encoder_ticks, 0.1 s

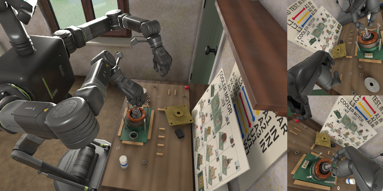R joints 109 16 -96 117 69 -95 110, 408 2 163, 0 -1 -100, 99 -17 0, 16, tips 15 32 125, 24 62 126, 6 62 126, -10 40 65, -21 40 56. L joints 94 58 -82 102 96 -62 -5, 498 206 166, 0 0 -100, -65 76 0, 11, tips 17 -28 106, 17 -65 108, 6 -43 74, -10 -40 66, -21 -39 59. Torso joints 289. Base. Camera 546 -530 744, -13 70 -70, 99 15 -3
3285,2231,961,3380,2831,965,3298,16,15,32,125,24,62,126,6,62,126,-10,40,65,-21,40,56,3119,2706,1110,3212,3140,1347,1986,11,17,-28,106,17,-65,108,6,-43,74,-10,-40,66,-21,-39,59,289,0,0,2048

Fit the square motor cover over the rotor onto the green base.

3289,2230,968,3374,2840,962,3289,16,15,31,125,24,62,126,6,62,126,-10,40,66,-22,40,58,3117,2705,1109,3210,3141,1347,1985,12,17,-28,106,17,-66,108,6,-43,74,-10,-40,66,-21,-39,59,289,0,0,2048
